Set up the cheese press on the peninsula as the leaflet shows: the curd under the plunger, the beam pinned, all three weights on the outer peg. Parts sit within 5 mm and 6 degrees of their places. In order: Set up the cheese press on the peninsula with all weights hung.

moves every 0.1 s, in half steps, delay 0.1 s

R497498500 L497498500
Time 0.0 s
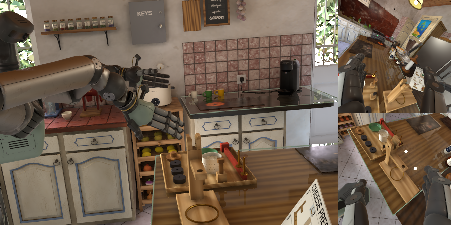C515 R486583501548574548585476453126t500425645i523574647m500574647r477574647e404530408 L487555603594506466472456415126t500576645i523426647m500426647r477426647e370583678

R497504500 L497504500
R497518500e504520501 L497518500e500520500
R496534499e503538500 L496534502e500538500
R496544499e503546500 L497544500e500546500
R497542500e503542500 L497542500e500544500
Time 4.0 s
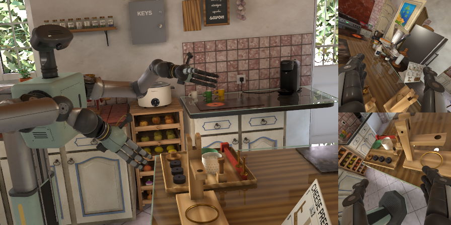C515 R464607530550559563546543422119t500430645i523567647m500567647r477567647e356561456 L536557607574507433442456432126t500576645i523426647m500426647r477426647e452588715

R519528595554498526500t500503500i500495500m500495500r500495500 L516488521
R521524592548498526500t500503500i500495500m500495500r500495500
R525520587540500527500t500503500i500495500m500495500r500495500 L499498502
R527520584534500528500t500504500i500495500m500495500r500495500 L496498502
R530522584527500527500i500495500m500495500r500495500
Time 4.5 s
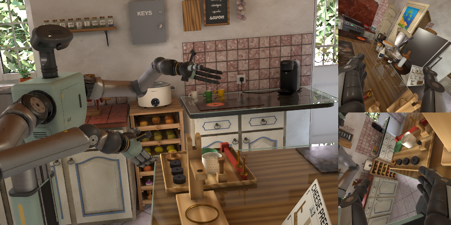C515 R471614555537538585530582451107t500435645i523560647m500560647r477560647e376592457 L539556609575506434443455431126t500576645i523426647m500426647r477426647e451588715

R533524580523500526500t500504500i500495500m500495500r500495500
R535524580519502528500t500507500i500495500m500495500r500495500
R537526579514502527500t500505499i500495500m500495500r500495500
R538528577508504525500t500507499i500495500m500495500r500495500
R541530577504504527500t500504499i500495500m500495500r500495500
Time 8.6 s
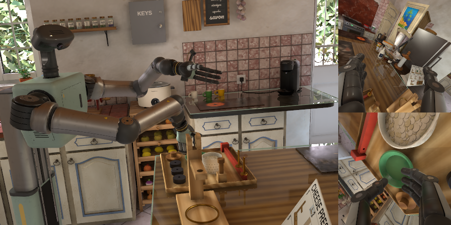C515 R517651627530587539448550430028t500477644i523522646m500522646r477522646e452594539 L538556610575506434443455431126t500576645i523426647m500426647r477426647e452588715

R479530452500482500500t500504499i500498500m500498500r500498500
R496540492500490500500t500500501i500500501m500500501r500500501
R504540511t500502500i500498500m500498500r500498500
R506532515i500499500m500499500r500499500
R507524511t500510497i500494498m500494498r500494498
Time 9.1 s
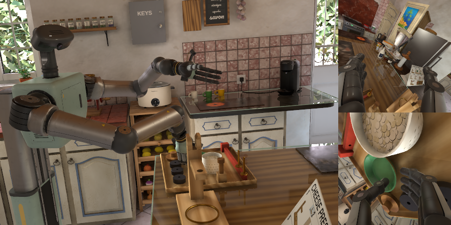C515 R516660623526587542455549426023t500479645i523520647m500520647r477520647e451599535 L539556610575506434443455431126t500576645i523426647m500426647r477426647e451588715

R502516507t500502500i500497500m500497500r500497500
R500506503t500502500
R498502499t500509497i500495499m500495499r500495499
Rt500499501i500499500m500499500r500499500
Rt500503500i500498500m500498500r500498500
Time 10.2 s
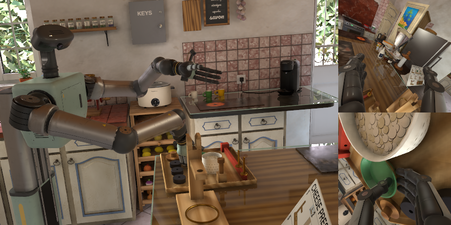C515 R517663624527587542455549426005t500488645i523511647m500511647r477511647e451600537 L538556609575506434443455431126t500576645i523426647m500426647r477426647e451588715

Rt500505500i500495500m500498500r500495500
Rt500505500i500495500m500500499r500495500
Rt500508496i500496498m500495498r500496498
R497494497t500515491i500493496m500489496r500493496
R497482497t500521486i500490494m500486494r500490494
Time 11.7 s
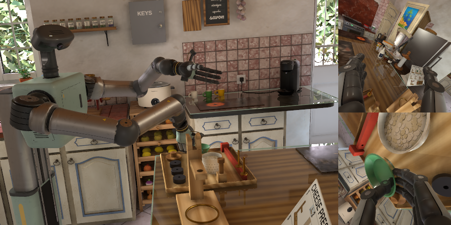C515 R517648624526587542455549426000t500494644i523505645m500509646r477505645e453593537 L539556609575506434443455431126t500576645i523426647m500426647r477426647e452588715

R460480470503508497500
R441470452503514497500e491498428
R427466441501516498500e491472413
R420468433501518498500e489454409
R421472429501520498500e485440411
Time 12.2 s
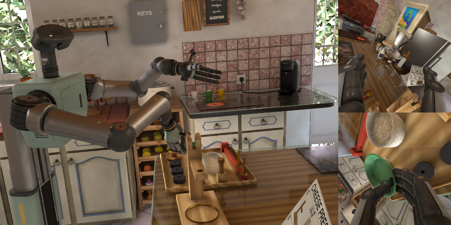C515 R502641612534586539447552433000t500494644i523505645m500509646r477505645e450589517 L538555609575506434443455431126t500576645i523426647m500426647r477426647e451588715

R425476424503520500500e478432413
R428480421503520500500e471432415
R428484414501520498500e463456421
R435488412501520498500e458466425
R439496407501520498500e450468426
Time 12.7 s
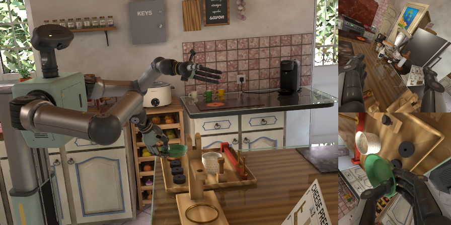C515 R483636590543584533436554445000t500494644i523505645m500509646r477505645e441575494 L538555609575506434443455431126t500576645i523426647m500426647r477426647e451587715

R445500406501520498500e444480426
R452504407501520498500e440496425
R456508402501520498500e427506425
R462512400501520498500e415512426
R471516399501520498500e406514429
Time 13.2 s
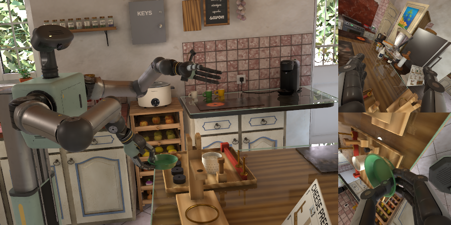C515 R470638563550583525428556460000t500494644i523505645m500509646r477505645e422573473 L538555609575506434443455431126t500576645i523426647m500426647r477426647e451588715

R484518399503520497500
R492520398503522497500
R508520401501522496500
R522522402501522496500i500490496m500484493r500491496
R534522407503522497500
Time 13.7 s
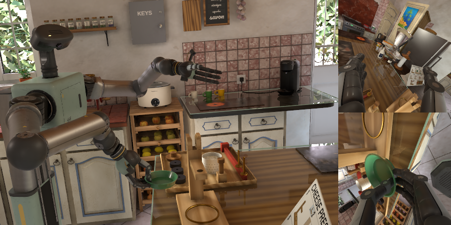C515 R471644535556581516423558476000t500494644i523505645m500509646r477505645e395577459 L538555609575506434443455431126t500576645i523426647m500426647r477426647e451587715

R546524411503522497500
R555524419501522496500
R557522430501520496500
R548516447501514498500
R535510466501510498500
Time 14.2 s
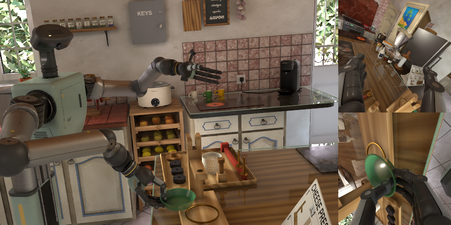C515 R485651514559580506420560491000t500493644i523505646m500509646r477505645e389579457 L539556609575506434443455431126t500576645i523426647m500426647r477426647e451587715

R518502484
hold
hold
hold
R499498502
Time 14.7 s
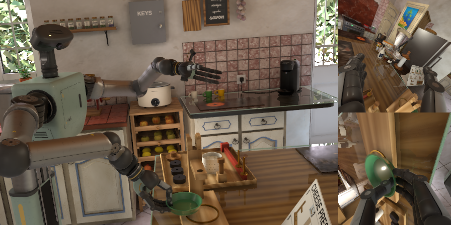C515 R488652512560580505421560493000t500493644i523505646m500509646r477505645e390580457 L538555609575506434443455431126t500576645i523426647m500426647r477426647e451587715

hold
R500498503
hold
hold
hold
R517500501
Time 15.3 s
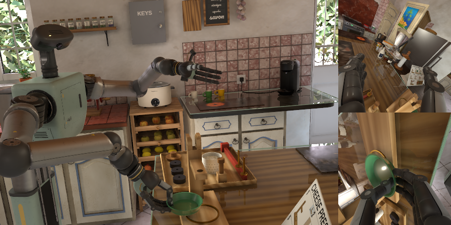C515 R488652512560580505420560493000t500493644i523505646m500509646r477505645e390580458 L538555609575506434443455431126t500576645i523426647m500426647r477426647e451587715

R536502501499500502500
R550504499
R554504497499500502500
R545508498
R531512500
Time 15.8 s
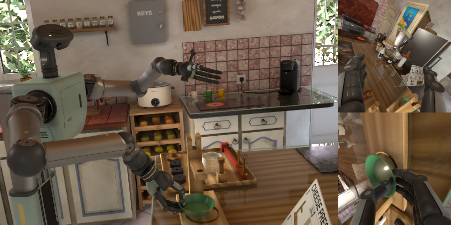C515 R501654511558581504419559492000t500493644i523505646m500509646r477505645e401582461 L539556609575506434443455431126t500576645i523426647m500426647r477426647e451587715

R513514500
R501514498500500500500t500515492i500493497m500488495r500493498
R497510500t500505497i500498499m500496498r500498499
Rt500499500i500501500m500501500r500500499
Rr500501500
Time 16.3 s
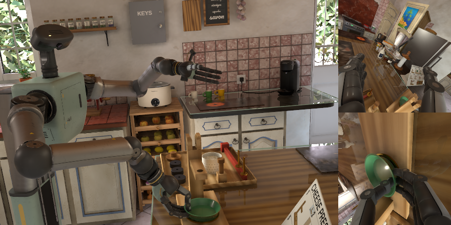C515 R503658511558581504419558492001t500491644i523506646m500510647r477506646e403584462 L538555609575506434443455431126t500576645i523426647m500426647r477426647e451587715

Ri500501500m500501500r500501500
Rt500500499i500501500m500501500r500501500
Rt500497500i500503500m500503500r500503500
Rt500492500i500508500m500507500r500508500
Rt500492500i500509500m500508500
Rt500494500i500506500m500508500
Rm500507500
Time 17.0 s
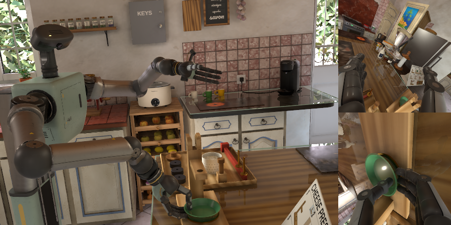C515 R503658511558581504419558492012t500485644i523514646m500515646r477514646e402583462 L538555609575506434443455431126t500576645i523426647m500426647r477426647e451587715

Rt500498501m500506501r500502501
hold
Rm500501501
Rm500497500
hold
Rm500497500
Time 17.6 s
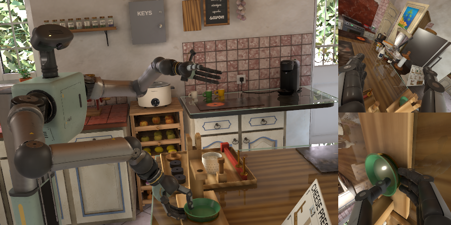C515 R503658511558581504419558492018t500482645i523516646m500518646r477516647e402584462 L538555609575506434443455431126t500576645i523426647m500426647r477426647e451587715

hold
hold
R497496500m500499500
Rm500498500
Rm500499500
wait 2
R490488500t500499500i500502500m500501500r500501500
R483478499t500498500
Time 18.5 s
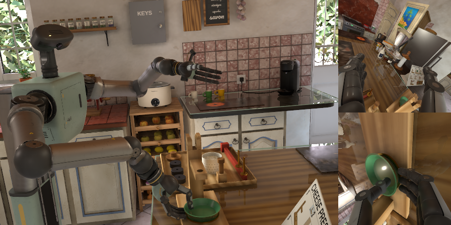C515 R503657511558581504419558492016t500482645i523516646m500516647r477516647e402583462 L538555609575506434443455431126t500576645i523426647m500426647r477426647e451587715

R477468502498498499500t500496500i500504500m500504500r500504500
R472464509496496499500t500499500i500501500m500501500r500501500
R472466519494492498500t500496500i500504500m500504500r500504500
R477470528491488495500t500499500i500501500m500501500r500501500
R482474542487484494500t500495500i500504500m500504500r500505500e518488507
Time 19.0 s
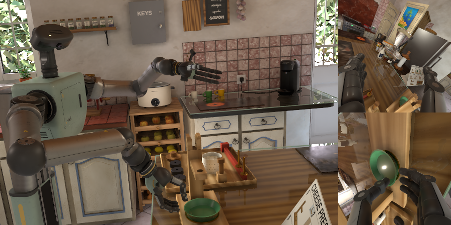C515 R497649513559580504421559487023t500479645i523520646m500520647r477519647e399580460 L538555609575506434443455431126t500576645i523426647m500426647r477426647e451587715

R486480553484480495500t500499500i500501500m500501500r500501500
R487482557484478495500t500496500i500504500m500504500r500504500
R487484557485476493500t500499500i500501500m500501500r500501500
R487482557483476492500t500496500i500504500m500504500r500504500
R489482558482476493500t500499500i500501500m500501500r500501500
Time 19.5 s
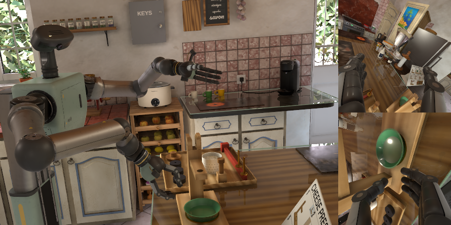C515 R493644528563577505429560463030t500476645i523523646m500523647r477523647e406579463 L539556609575506434443455431126t500576645i523426647m500426647r477426647e452588715

R493484556482478493500t500496500i500504500m500504500r500504500
R496484556483478492500t500499500i500501500m500501500r500501500
R500484554485478493500t500496500i500504500m500504500r500504500
R502484555485476493500t500499500i500501500m500501500r500501500
R504484555483478492500t500496500i500504500m500504500r500504500e547490531
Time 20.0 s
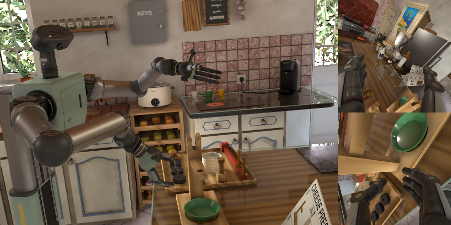C515 R493639543567574507444557440037t500472645i523527646m500527647r477527647e417578470 L538556609575506434443455431126t500576645i523426647m500426647r477426647e452588715

R507484555482478493500t500499500i500501500m500501500r500500499
R513482554482478493500t500496500i500504500m500504500r500504500
R514484553483476492500t500499500i500501500m500501500r500501500
R516486554483476492500t500496500i500504500m500504500r500504500
R517486552483476492500t500499500i500501500m500501500r500501500
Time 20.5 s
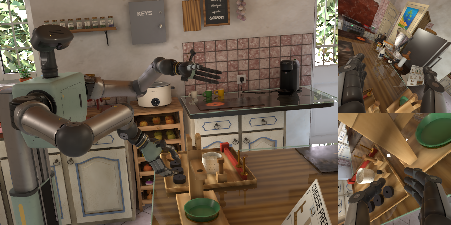C515 R497636558570570511464549420043t500469645i523530646m500530647r477530647e430576480 L538556609575506434443455431126t500576645i523426647m500426647r477426647e451588715

R520488552485478493500t500496500i500504500m500503500r500504500
R521492553485478493500t500499500i500501500m500501500r500501500
R524496550483478492500t500495500i500504500m500504500r500504500
R525498549483476492500t500499500i500501500m500501500r500501500
R525498549485476493500t500496500i500504500m500504500r500504500
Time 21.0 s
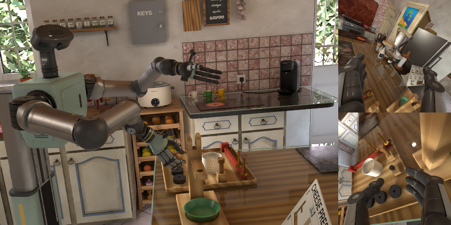C515 R503634573572568515485537408050t500466645i523533646m500533647r477533647e438575489 L538556609575506434443455431126t500576645i523426647m500426647r477426647e451588715

R525500549485476493500t500499500i500501500m500501500r500501500e523492532
R526502547483476492500t500495500i500504500m500504500r500504500e522494530
R528502548483478492500t500498500i500501500m500501500r500501500
R529502547485478493500t500495500i500504500m500504500r500504500
R528506545485476493500t500499500i500501500m500501500r500501500
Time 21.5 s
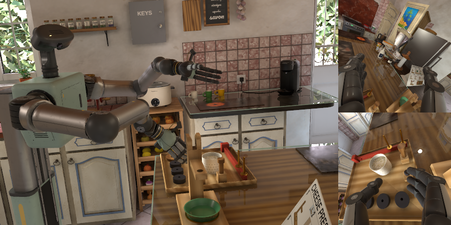C515 R512635587572566521508522403056t500462645i523536646m500536647r477536647e445574499 L538555609575506434443455431126t500576645i523426647m500426647r477426647e451587715

R529504544483476492500t500496500i500504500m500504500r500504500
R529506544483476492500t500499500i500501500m500501500r500501500
R529506544486478491500t500495500i500504500m500505500r500505500
R529508544486478491500t500498500i500501500m500501500r500501500
R524506534489482494500t500495500i500504500m500504500r500504500
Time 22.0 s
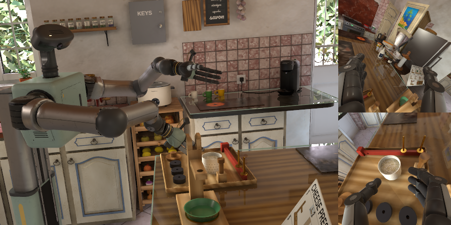C515 R521637600572564527530505405064t500459645i523540646m500540647r477540647e449573509 L538556609575506434443455431126t500576645i523426647m500426647r477426647e451587715

R514504521493488497500t500493500i500507500m500507500r500507500
R505498509t500490500i500510500m500510500r500510500
R499498502498498499500t500489500i500512500m500511500r500511500
Rt500488500i500512500m500511500r500512500
Rt500487500i500512500m500512500r500512500
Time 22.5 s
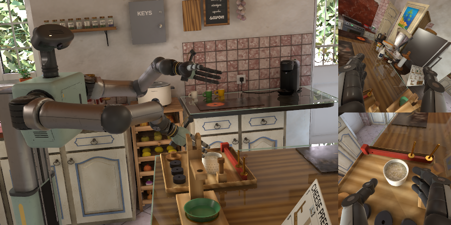C515 R524638604571564529538499407085t500448646i523551647m500551647r477551647e451573512 L538555609575506434443455431126t500576645i523426647m500426647r477426647e451587715

Rt500487500i500511500m500512500r500512500
Rt500489500i500510500m500511500r500510500
R497498497t500492499
R497498495
hold
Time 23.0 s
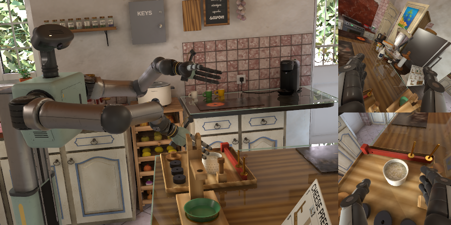C515 R524638604571564529538499407116t500433646i523566647m500567647r477567647e450573511 L538556610575506434443455431126t500576645i523426647m500426647r477426647e451587715

hold
hold
hold
R509512505t500501500i500499500m500498500r500499500
R522526508t500505501i500498500m500499500
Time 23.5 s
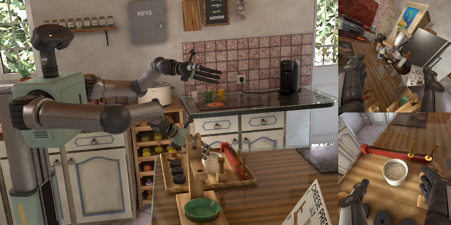C515 R525639604571564528538499407118t500432645i523567647m500567647r477567647e451573512 L538555609575506434443455431126t500576645i523426647m500426647r477426647e451587715

R530536511502502501500t500502500i500499500r500500499
R531538512t500503500i500496500m500498500r500497500
R528536510t500502500m500496500r500496500
R524530509t500503500i500496500r500495500
R521524506t500502500i500501500m500500499r500500499
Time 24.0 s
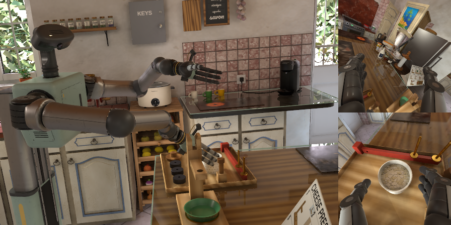C515 R533649607571565528537500407109t500436645i523562647m500563647r477562647e452579519 L539556610575506434443455431126t500576645i523426647m500426647r477426647e451587715

R518524507t500505501i500497500m500499500r500498500
R515522504t500499500i500499500m500500499r500499500
R513518506t500501500i500501500r500499500
R507510503t500508501i500496501m500495501r500494501
R500502500t500500499i500499500m500499500r500499500
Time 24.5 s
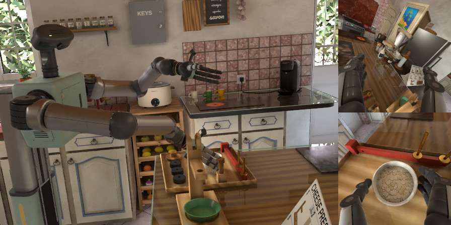C515 R538655609571565528537500407105t500439646i523561647m500561647r477560647e453582524 L539556610575506434443455431126t500576645i523426647m500426647r477426647e451587715

Rt500502500m500497500r500498500
Rt500507500i500496500m500495500r500496500
Rt500500499i500499500m500498500r500498500
Rt500502500i500496500m500496500r500495500
Rt500504500i500494500m500494500r500493500
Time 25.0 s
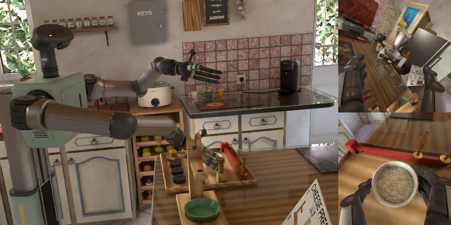C515 R538655609571564528537500407096t500443645i523557647m500557647r477556647e453582524 L538555609575506434443455431126t500576645i523426647m500426647r477426647e451587715

Rt500508500i500490500m500491500r500490500
Rt500509500i500490500m500495500r500496500
Ri500496500m500495500r500501500
Rt500495500i500497500m500501500
Rt500505500i500497500m500495500r500494500
Rt500517500i500492500m500489500r500488500
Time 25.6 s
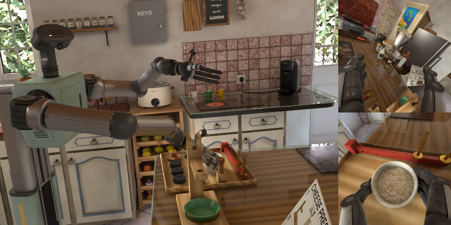C515 R538655609571565528537500407087t500446646i523547647m500551647r477551647e453582524 L538556609575506434443455431126t500576645i523426647m500426647r477426647e451587715

R497496497t500526498i500488499m500485500r500485500
R497484497i500488499
R497470497t500527497i500486499m500483499r500483499
R498452499i500486499
R497442497t500525497
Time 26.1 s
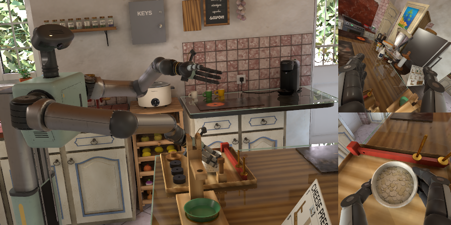C515 R538650609571565528537500407083t500449645i523546647m500549647r477549647e453579523 L539556609575506434443455431126t500576645i523426647m500426647r477426647e451587715

R496450499t500524498i500487499m500484499r500484499
R497464497t500522498i500488499m500485499r500485499
R498480499t500521499i500489500m500486500r500486500
Rt500520499i500490500m500487500r500487500
Rt500519499m500488500r500488500
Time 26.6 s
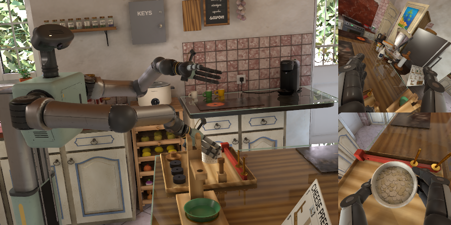C515 R538643609571565528537500407083t500448645i523545647m500549647r477549647e453575522 L539556610575506434443455431126t500576645i523426647m500426647r477426647e451587715

Rt500518499i500491499
R494494495
R479488485r500489500
R462478474500502500500m500489500
R443468459500504500500
R429462448501506498500
